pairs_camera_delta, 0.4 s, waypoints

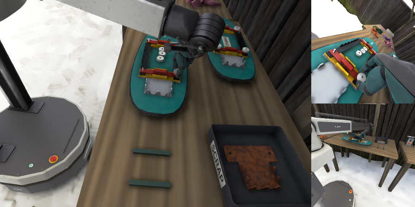R 76 -114 684, -11 67 73, -9 -74 66, 20, tips 15 29 122, 24 63 123, 7 66 123, -9 30 75, -18 32 66. Base. Camera 1338, 10 -67 -73

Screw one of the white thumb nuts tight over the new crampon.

position x=+0 y=-1 z=+0 rotation rx=-4.8 ry=+28.3 rz=+30.6 grip=-16 thumb thumb_x=+1 thumb_y=+12 thumb_z=-4 index index_x=-1 index_y=-8 index_z=-2 middle middle_x=-1 middle_y=-8 middle_z=-3 ring ring_x=+0 ring_y=-2 ring_z=-6 little little_x=+2 little_y=-2 little_z=-7 | base forward=+0 left=+0 turn_left=+0.0
